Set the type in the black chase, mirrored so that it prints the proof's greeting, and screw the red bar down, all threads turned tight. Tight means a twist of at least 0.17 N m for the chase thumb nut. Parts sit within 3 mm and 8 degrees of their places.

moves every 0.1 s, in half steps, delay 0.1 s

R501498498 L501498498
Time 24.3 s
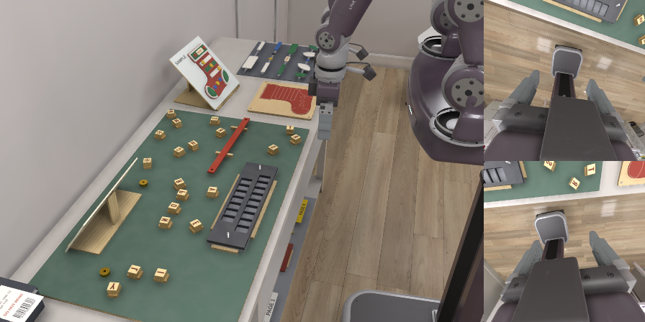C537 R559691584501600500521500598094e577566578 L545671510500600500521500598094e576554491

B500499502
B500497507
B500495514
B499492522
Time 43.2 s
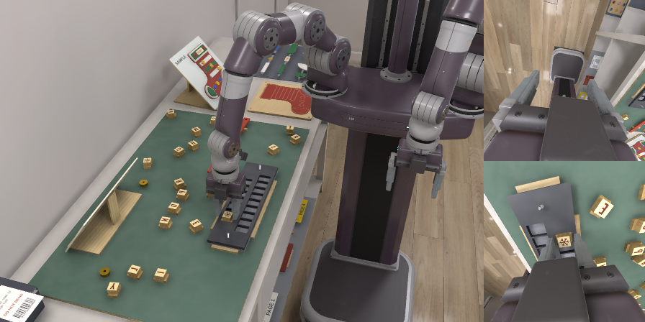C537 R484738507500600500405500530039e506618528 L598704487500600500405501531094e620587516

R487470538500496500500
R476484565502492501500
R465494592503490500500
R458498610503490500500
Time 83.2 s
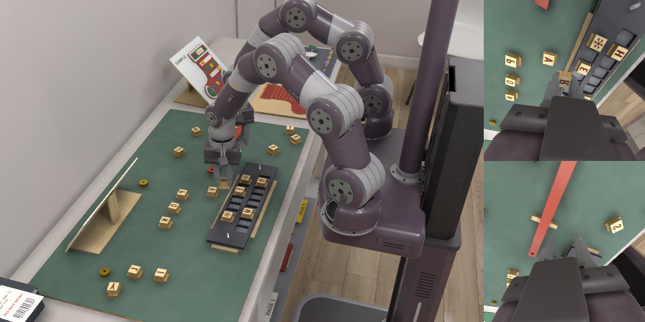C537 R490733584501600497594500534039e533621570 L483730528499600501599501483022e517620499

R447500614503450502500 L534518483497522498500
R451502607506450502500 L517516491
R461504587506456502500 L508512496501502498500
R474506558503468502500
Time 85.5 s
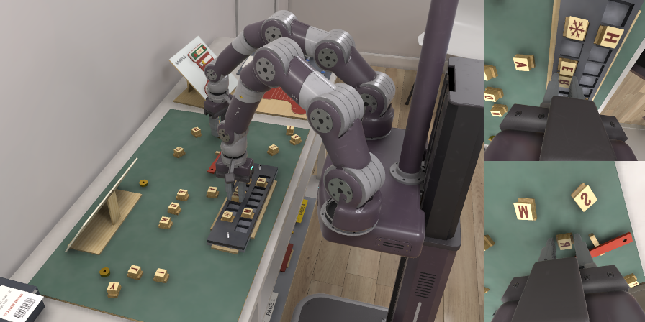C537 R476743614500600500567500574039e523641588 L489740525500600500595500469022e516623501

hold
hold
hold
hold
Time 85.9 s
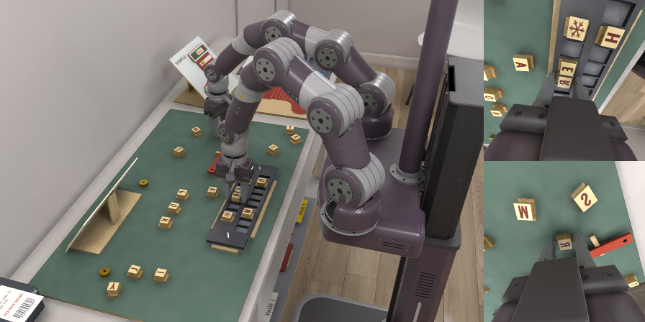C537 R476743614500600500567500574039e523641589 L489740525500600500595500469038e517623501

hold
R501496498
R501490498500500500497 L501492498
R501482498 L500484497
R502464497502498501500 L499472494
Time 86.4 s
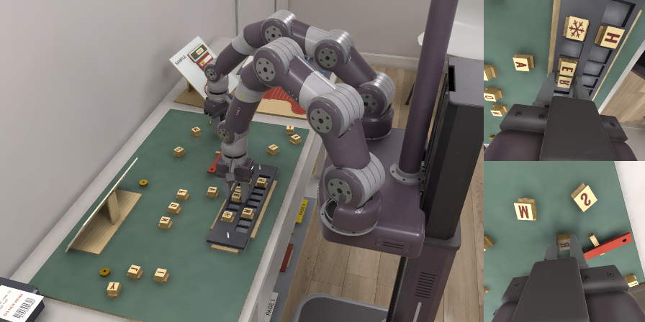C537 R476742614500600500567500574023e523641588 L489740525500600500595500469038e517623501

R505446491502494501500 L496464489
R510442478500482500500 L484470472
R518452458500464500500 L469482449
R526472432501446498500 L450494424500498500500
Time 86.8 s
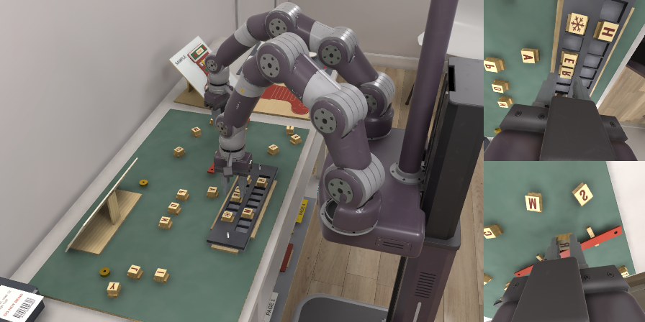C537 R477733612499600500562500578023e526634586 L487734522500600500595500469038e518619497

R534488409501432498500 L436498403500496500500
R541496394500426497500 L431500391
R547498387498424499500 L427498386499498502500
R548498385498422499500 L427498386499496502500
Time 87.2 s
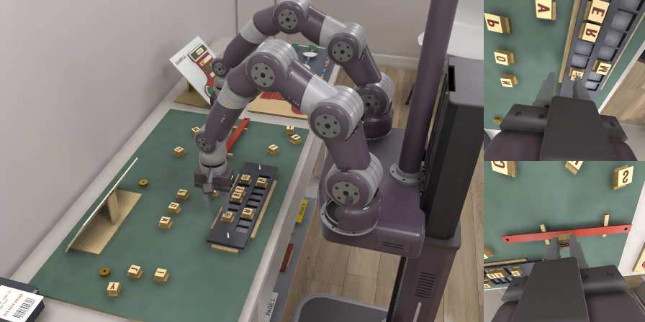C537 R483730595500600501520499598023e531625576 L474733503501600501596500471038e511619487

R548498385498422499500 L426500385
R545498385498424499500 L426500387499498502500
R547500387498422499500 L426500390499498502500
R547500387500422500500 L431498397
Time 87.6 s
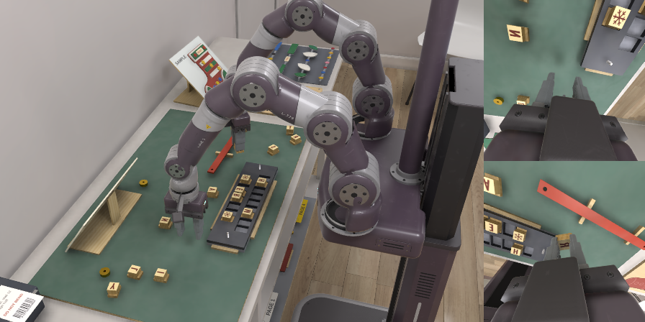C537 R493729570500600500464500593023e537618563 L459733479501600501596499473038e503622473

R546500388498424499500 L441500410498498503500
R544500394498424499500 L457504432498496503500
R541504407498428499500 L471506456
R529512431498444499500 L486506479
